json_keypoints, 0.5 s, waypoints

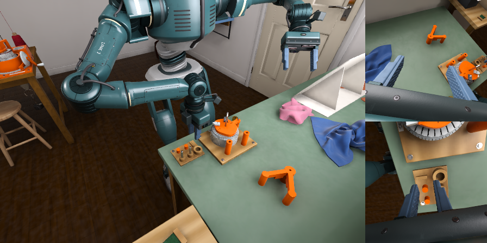R 314 -140 82, -1 1 -100, 100 5 -1, 27. L 416 235 286, 58 -51 -64, -66 -76 1, 79. Base. Camera 716 -427 570, -65 39 -65, 53 85 -3
{"right": {"points": [314.7, -141.2, 201.9, 290.1, -141.1, 82.1, 337.2, -138.6, 81.7]}, "left": {"points": [346.8, 296.0, 363.3, 383.5, 197.8, 286.8, 448.4, 272.6, 286.0]}, "base": [0.0, 0.0, 0.000]}

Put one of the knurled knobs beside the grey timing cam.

{"right": {"points": [310.7, -174.6, 164.9, 286.9, -181.2, 45.1, 331.3, -165.4, 44.7]}, "left": {"points": [346.7, 295.9, 363.2, 383.6, 197.8, 286.6, 448.4, 272.6, 286.0]}, "base": [-0.1, -0.1, 0.000]}
